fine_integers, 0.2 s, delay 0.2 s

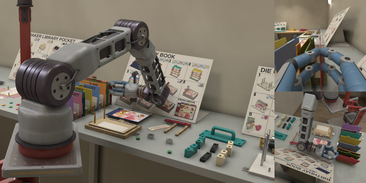R 563 634 97, -76 64 -5, 65 76 -1, 0, tips 19 -6 146, 18 6 146, -18 6 146, -18 -6 146. Base. Camera 325 -1056 557, 20 94 -27, 98 -19 6
56321,63444,9713,-5700,-15422,-5347,0,1850,-582,14576,1842,585,14623,-1842,595,14602,-1842,-577,14565,0,0,0

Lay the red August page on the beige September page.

56925,62992,11557,-5703,-15421,-5338,0,1850,2375,12529,1842,-3620,11219,-1842,-3506,11304,-1842,3375,11377,-8,15,-1
